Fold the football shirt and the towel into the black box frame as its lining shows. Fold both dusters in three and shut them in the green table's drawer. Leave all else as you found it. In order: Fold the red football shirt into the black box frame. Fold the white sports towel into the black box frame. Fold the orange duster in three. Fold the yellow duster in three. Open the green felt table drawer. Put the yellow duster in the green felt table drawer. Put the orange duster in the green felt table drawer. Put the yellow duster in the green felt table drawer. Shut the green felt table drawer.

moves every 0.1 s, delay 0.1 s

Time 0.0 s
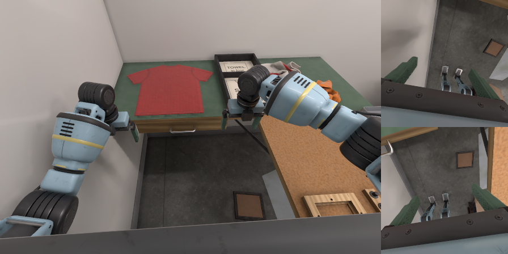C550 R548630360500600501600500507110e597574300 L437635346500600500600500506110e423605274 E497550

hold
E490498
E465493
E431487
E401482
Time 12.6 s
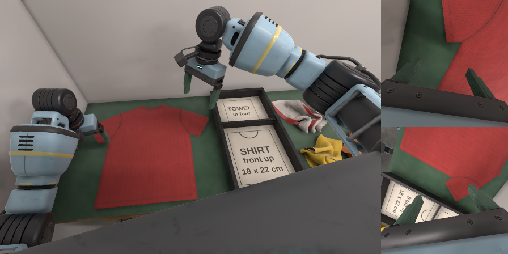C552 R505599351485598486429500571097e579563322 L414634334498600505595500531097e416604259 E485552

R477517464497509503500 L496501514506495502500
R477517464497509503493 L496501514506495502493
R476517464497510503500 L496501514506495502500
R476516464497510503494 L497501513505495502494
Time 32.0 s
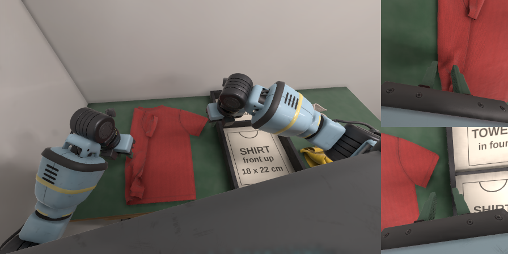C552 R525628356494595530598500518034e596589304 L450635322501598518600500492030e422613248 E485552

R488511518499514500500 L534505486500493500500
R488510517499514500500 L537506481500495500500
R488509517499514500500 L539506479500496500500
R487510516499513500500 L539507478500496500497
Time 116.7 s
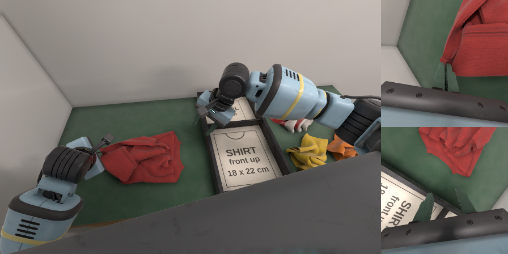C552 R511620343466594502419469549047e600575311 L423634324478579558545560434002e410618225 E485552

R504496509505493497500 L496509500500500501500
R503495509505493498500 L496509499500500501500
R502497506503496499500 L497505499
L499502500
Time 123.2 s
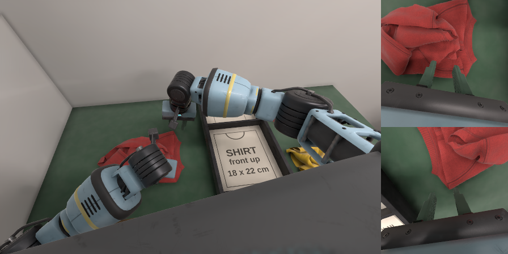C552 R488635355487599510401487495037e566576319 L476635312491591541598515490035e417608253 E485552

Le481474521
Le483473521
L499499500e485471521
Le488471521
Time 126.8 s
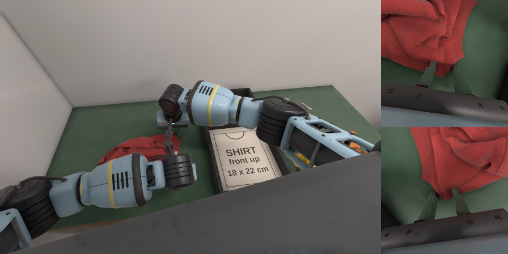C552 R483648357491599509401493486033e555580317 L489648310489594534599507513035e421594271 E485552

L500503500
hold
R500503500
L499503500
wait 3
R500503500500500500497 L499503500500500499495
hold
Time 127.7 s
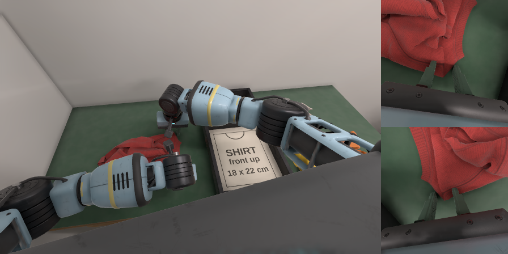C552 R483648357491599509401493486033e555580317 L489648310489593534599507513035e421594271 E485552

R499503500500500499496 L499503500499500499495
R499503500 L499502500
R500503500500500500496 L500502500500500499495
R500503500 L499503500
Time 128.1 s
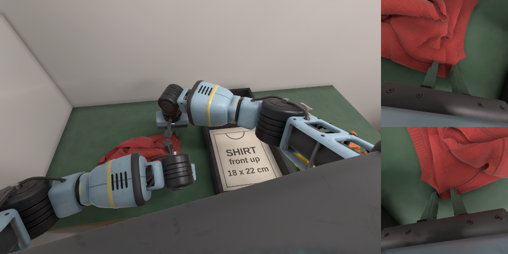C552 R482648356491599509401492485024e554580317 L489648310489594533599507513023e420594271 E485552

R500503500500501499495 L499503500500500500496
L499502500
R500504500500500499496 L499502500500500499495
hold
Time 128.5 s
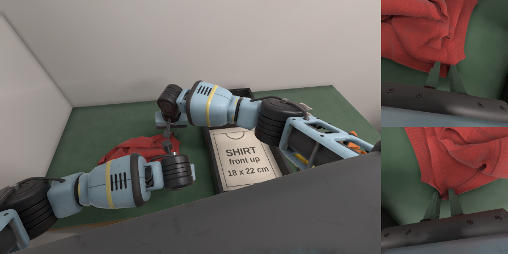C552 R481648356491599509401492486016e554580316 L488648310488593534599507513016e420594270 E485552

R501504500500500499495 L498503500499500500495
R500504500
R501504501499500499497 L498503500500500500496
R500504500 L497503500
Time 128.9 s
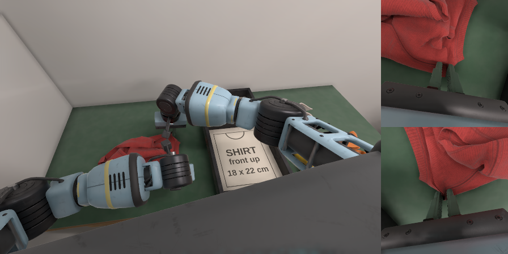C552 R480648356491599509401492486010e553580316 L488648310489594533599507513008e419594270 E485552

R500504500500500499497 L498503500500499500497
L498503500
R501503501 L497503500499500500500
R500503500
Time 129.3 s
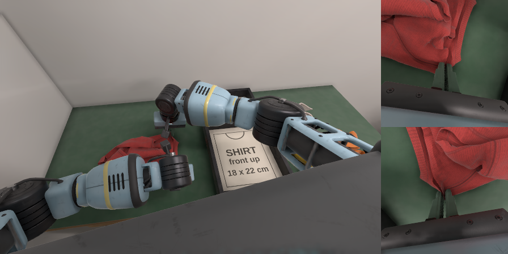C552 R480648356491599509401492486006e552580316 L487648310489593534599507514004e419594270 E485552

L497503500
hold
R500504501
hold
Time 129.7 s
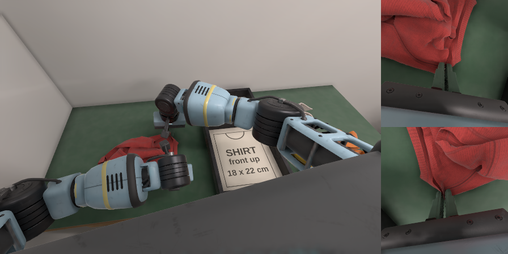C552 R480648356491599509401493485006e552580316 L487648310489594534599507513004e418594270 E485552

hold
R501504500
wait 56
R501496503503502503500 L496495503503501500500
R502488506506503506500 L495487506506501499500
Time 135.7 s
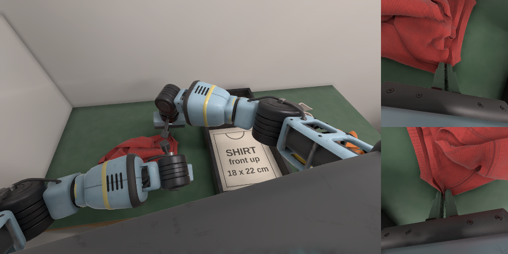C552 R480648356491599510401492486006e554580316 L487648310489593534599506513004e417593270 E485552

R502482508507503507500 L496481507507502499500
R501480507507502507495 L496480507507502499500
R501481507507502507500 L496481507508502499500
R501481507507503507500 L496481507508503500500
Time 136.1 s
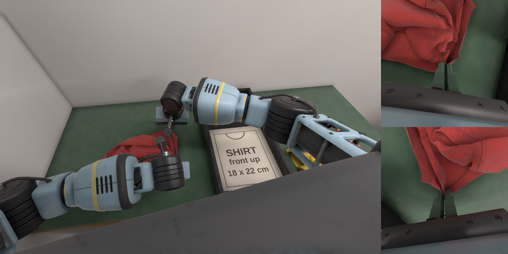C552 R480640359481596520402483488004e563578318 L485640313492589544599504511003e413591270 E485552

R504480508506506508500 L494479509508505503500e492487506
R506477510506508509500 L492477511509506506500e493483508
R507477512505509509500 L492477512509507507500e494483508
R507477512505509509500 L492476512509508508500
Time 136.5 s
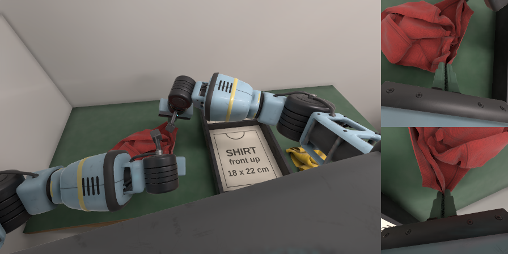C552 R482630363472591532404472495004e571577318 L482630317491582556600508504003e410584273 E485552

R507477511506509509500 L491476512509508508500
R507476511506509509500 L491476512509507507500
R507476511506509509500 L492476512509507507500
R507479510505508508500 L493478511509507507500
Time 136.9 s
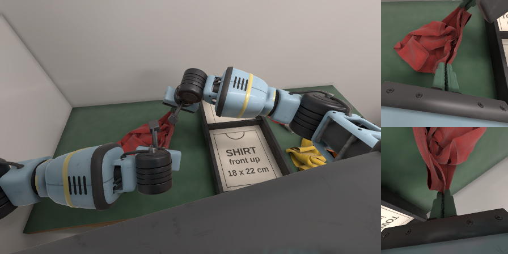C552 R485619368465583543409459505004e578576317 L478619322489572568598520494003e407577275 E485552

R504487507503505505500 L495486507506504505500
R501496502
hold
hold
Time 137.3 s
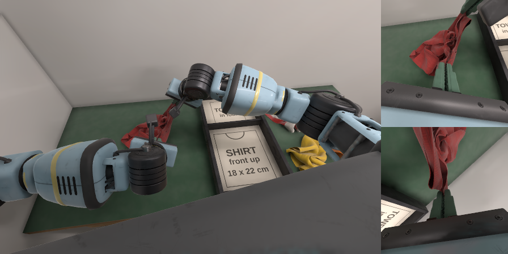C552 R487615370463579548412453509004e580576317 L476614325489567574596526491003e405575275 E485552

hold
hold
hold
L501501500500501500500e500516492
Le502530484
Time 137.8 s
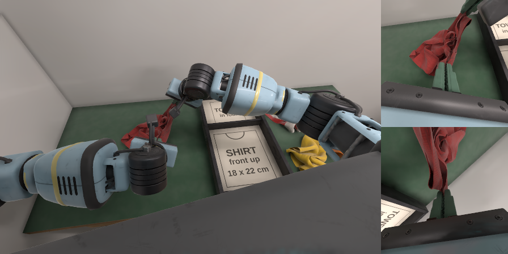C552 R487615370463579548412453509004e580576317 L477614325489567574596526490003e406578274 E485552

Le504534482
Le506533481
Le509533481
L500500500500500500500e511531480
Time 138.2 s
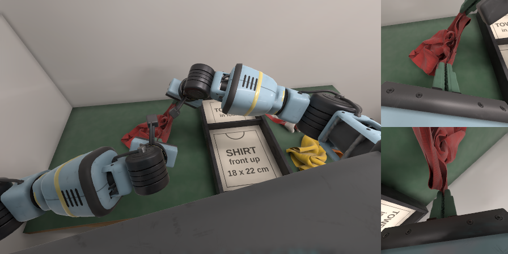C552 R487615370463579548412453509004e580576317 L477614325490567574596526490003e408592266 E485552

Le513530479
Le515529479
Le517528479
Le520526478
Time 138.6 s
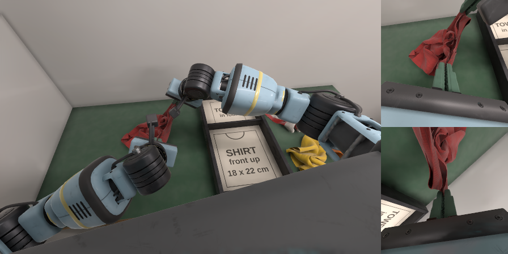C552 R487615370463579548412453509004e580576317 L477615325490567573596525490003e415605257 E485552

Le522524477
Le523522477
L500501499e522519480
Le513511488
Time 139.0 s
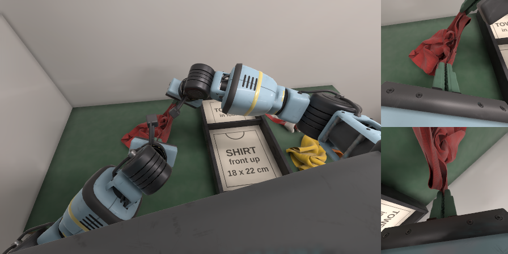C552 R487615370463579548412453509004e580576317 L476615325490567573596525490003e425615248 E485552

hold
hold
hold
hold
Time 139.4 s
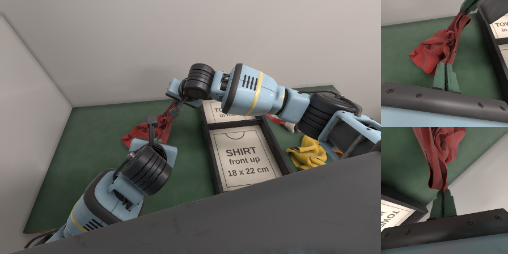C552 R487615370463579548412453509004e580576317 L477615325490567574596525490003e426615246 E485552

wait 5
R502488501501505505500 L495488506501504505500
R504477502501509508500 L489477512503507509500
R505472502501511509500 L486472514503508510500
R503473502500511509500 L486473513503508511500
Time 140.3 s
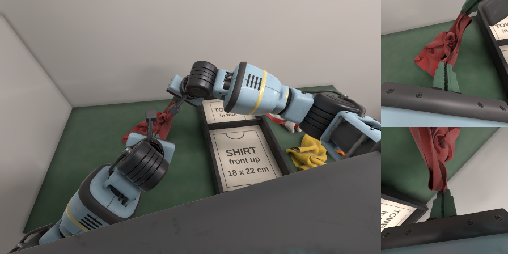C552 R488608370461576552417446516004e583576317 L473608328489564576593534485003e422611252 E485552

R504473502500510509500 L487473513503508511500
R504472502500510510500 L487472514503509511500
R504473502501511509500 L486472514503509511500
R504473502501511509500 L486472514504508511500
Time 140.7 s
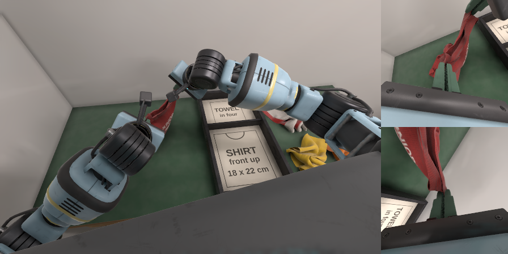C552 R490596371459570559429435528003e584575317 L467596334489559580583550475003e415604258 E485552

R504473502500511509500 L487473513504508511500e482479513
R504475502500510509500 L488475512503508510500
R502484501 L492484508
R501494500501502502500 L497494503501501502500
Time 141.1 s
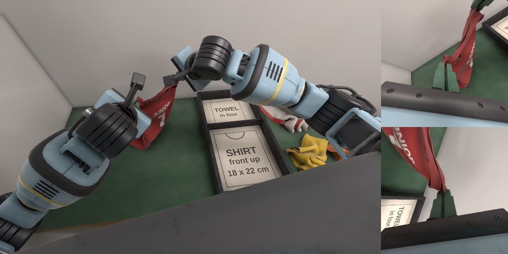C552 R491585372460565565443427537003e585574317 L462585339490553584571563469003e409596263 E485552

hold
R500501500500500500500 L501500500500500500500
hold
hold
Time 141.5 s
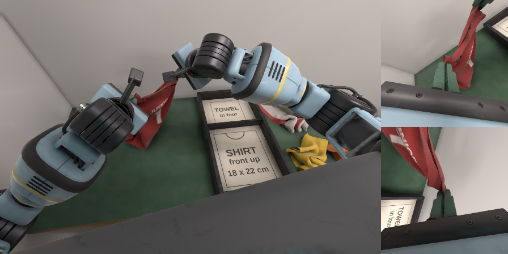C552 R492585372460564565444426537003e585574317 L462584339490553584571564469003e409596263 E485552

hold
hold
hold
hold
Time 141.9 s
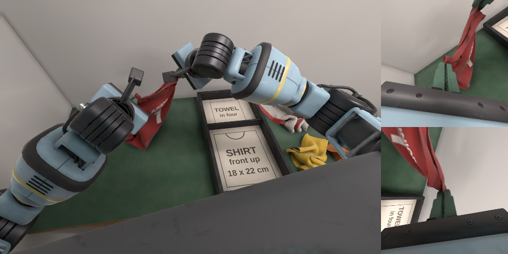C552 R492585372460564565443426537003e585574317 L462584339490553584571564469003e409596263 E485552

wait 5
Le505506497
Le515515493
Le521521491
R500500500 Le524521490
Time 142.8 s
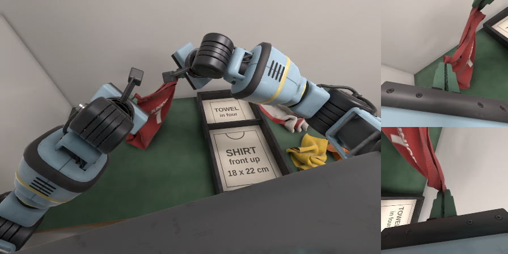C552 R491585372460564565443426537003e585574317 L462584340490553584571563469003e414601261 E485552

Le521517491
L500500500
hold
hold
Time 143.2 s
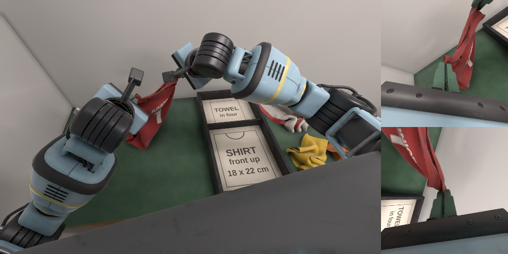C552 R491585372460564565444426537003e585574317 L462585340490553584571563469003e420606258 E485552

hold
hold
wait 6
R502488501500505504500 L494488506501504505500
R504476502500509508500 L488476511503508509500
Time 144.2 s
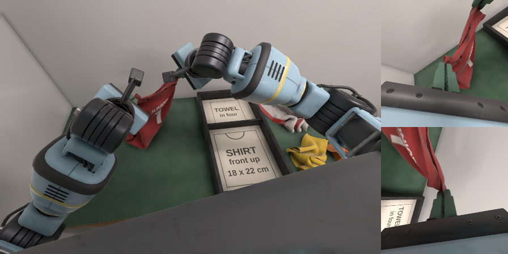C552 R492583372460563567446425539003e584574317 L461583341490552585568566468003e418604259 E485552

R504471502500510509500 L486471513504509511500
R503473501500510508500 L487473513503508511500
R502474502501509508500 L490473514503507510500
R500476502501507508500 L492475515502505509500
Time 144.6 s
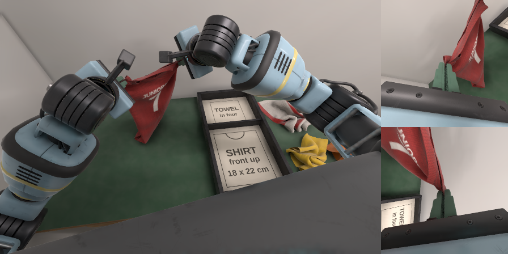C552 R493571373462558572462419545003e583572318 L455571346493546588552577464003e411596265 E485552

R499476502501506508500e496492504 L493476516502504509500
R499476502501505508500 L493476515503503508500
R499477502501505508500 L493477515503503508500
R499476502501505507500 L493476515503504509500
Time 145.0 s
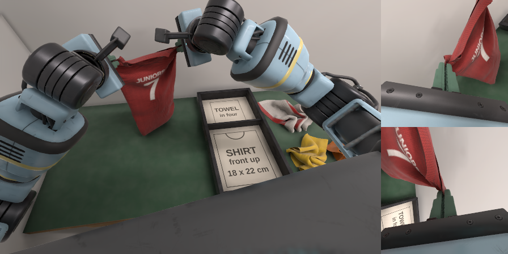C552 R493561373462553576476415547003e581569320 L452560353492542590540584465003e409587270 E485552

R499476502501506507500 L494476515503504509500
R499477502500506508500 L493476515503503509500
R498476502501506508500 L494476515502503508500
R499476502501506507500 L493476515502504508500
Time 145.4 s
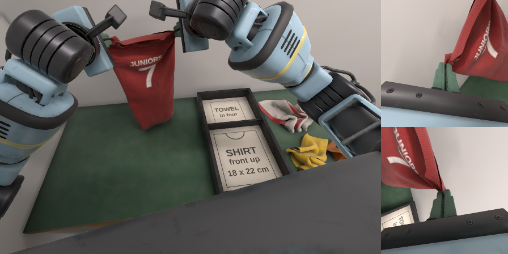C552 R492551374462548579488413548003e578567321 L450551359491538592528590466003e407581273 E485552

R499477502501505507500 L493476515503504509500
R499476502501505508500 L493476515503503509500
R499476502501506508500 L494476515503504509500
R499478502501505507500 L494478514503504508500
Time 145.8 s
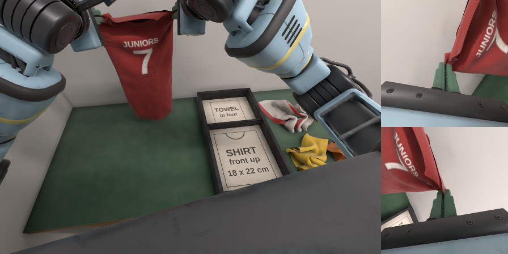C552 R492540375464543583504412547003e573563323 L447539367492533594512594468003e405570277 E485552

R499486501501503504500 L495486508
hold
L500500500
hold
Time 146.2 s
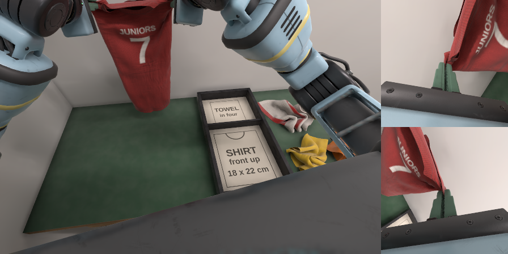C552 R491536375465541584508412546003e571562323 L445536369493531595508595470003e404568277 E485552

L500500500500500501500
hold
hold
hold
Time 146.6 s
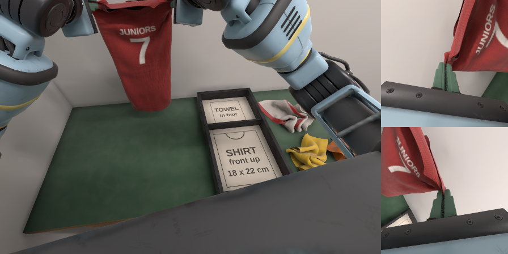C552 R491536375465541584508412546003e571562323 L446536369493531595507595470003e404568278 E485552

hold
hold
hold
hold
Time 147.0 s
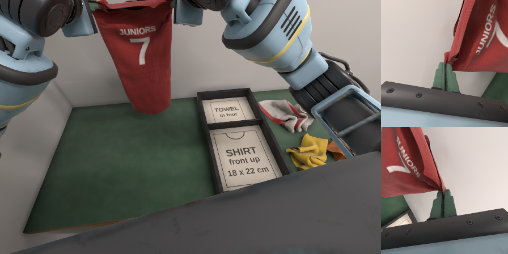C552 R491536375465541584508412546003e571562323 L446536369493531595507595470003e404568278 E485552

hold
hold
hold
hold
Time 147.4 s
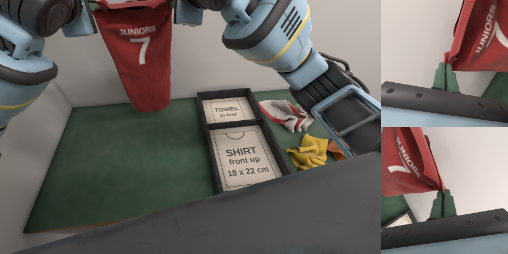C552 R491536375465541584508412546003e571562323 L446536369493531595507595470003e404568278 E485552

hold
hold
hold
hold
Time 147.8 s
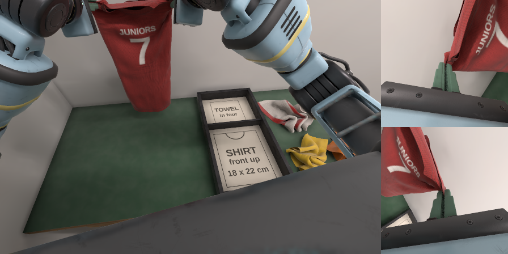C552 R491536375465541584508412546003e571562323 L446536369493531595507595470003e404568278 E485552

hold
hold
hold
Le504504501
Le514513503
